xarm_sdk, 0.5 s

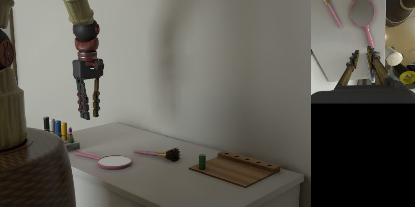R 512 323 145, 1 0 -100, -100 9 -1, 28. Base. Camera -308 -874 477, 67 71 -21, 73 -69 -1
arm.set_servo_cartesian([512.3, 323.4, 145.2, -179.4, 0.1, -95.1])
arm.set_gripper_position(182)
base.move(0.0, 0.0, 0.0)

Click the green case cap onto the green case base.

arm.set_servo_cartesian([564.8, 179.1, 145.7, -179.2, -0.4, -92.9])
base.move(-0.1, 0.1, 0.0)
